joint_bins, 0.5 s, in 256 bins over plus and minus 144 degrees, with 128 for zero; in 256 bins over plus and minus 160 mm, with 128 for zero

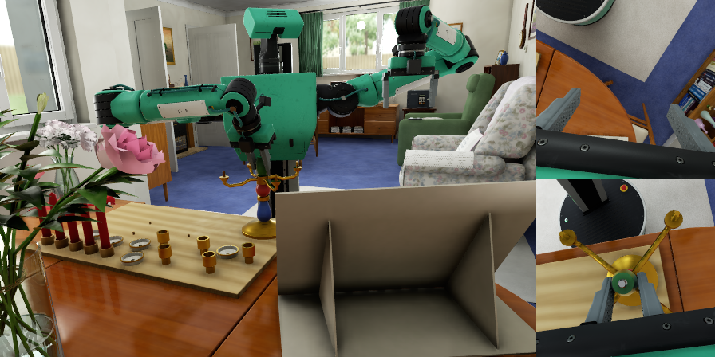R joints 94 22 -87 100 122 -90 97, 452 5 203, -45 15 -88, 31 95 0, 29. L joints 11 109 17 126 122 -101 41, 352 406 344, 0 0 -100, 0 100 0, 110. Torso joints 475. Base. Camera 1427 134 427, -96 -11 -26, -10 99 -5

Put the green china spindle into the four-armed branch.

128 128 128 128 128 128 128 39 128 128 128 128 128 128 128 255 128 128 128 128
